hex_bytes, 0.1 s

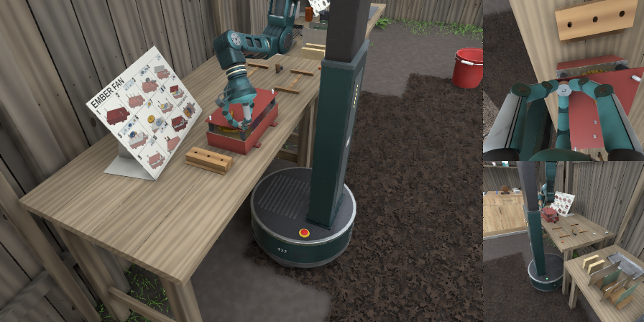R -36 604 915, 0 100 1, -39 0 92, 18, tips 0 -18 151, 16 9 152, -14 8 152. Base. Camera 1543, -4 64 77, 100 6 0

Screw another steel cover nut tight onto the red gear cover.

8008008007FE7FA94CF9F8008008007F98007F380C7FA7F3800800800
